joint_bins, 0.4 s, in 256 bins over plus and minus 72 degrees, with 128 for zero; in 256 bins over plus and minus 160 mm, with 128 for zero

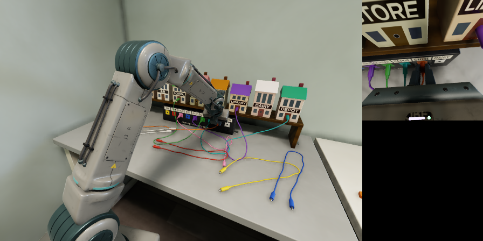R joints 28 26 0 96 29 20 -39, 656 -281 65, 64 -16 -75, -24 -97 1, 10. Torso joints 310. Base. Camera -113 -253 430, 88 19 -43, 21 -98 1

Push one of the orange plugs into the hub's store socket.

128 128 128 128 128 128 128 56 128 128 128 128
